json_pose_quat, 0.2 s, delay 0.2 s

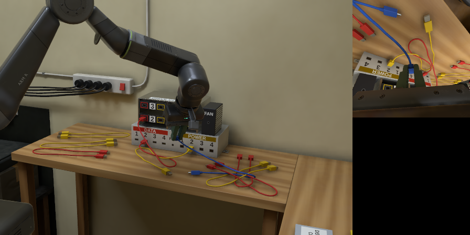R 458 -452 101, 44 28 -85, -53 85 0, 11. Camera -706 -683 494, 94 19 -27, 20 -98 2
{"arm": {"position": [0.458, -0.452, 0.101], "rotation": [0.261, -0.263, 0.926, 0.076], "gripper": 0.011}}

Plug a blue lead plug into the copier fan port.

{"arm": {"position": [0.501, -0.417, 0.069], "rotation": [0.271, -0.022, 0.962, 0.005], "gripper": 0.000}}
